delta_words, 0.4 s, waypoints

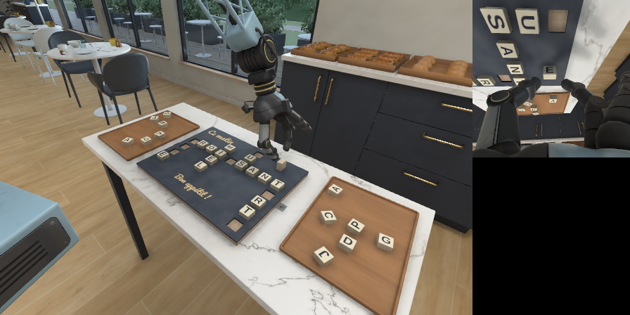R 140 400 605, 30 93 -20, 67 -6 74, 38, tips 0 -32 176, 30 124 157, 0 30 178, -30 125 157. Camera 485, 1 58 81, 100 -1 0

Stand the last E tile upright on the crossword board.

R left 3 down 4 away 4 tipnear 6 tipright 7 open 1t500500500i500501500m500501501r500500500
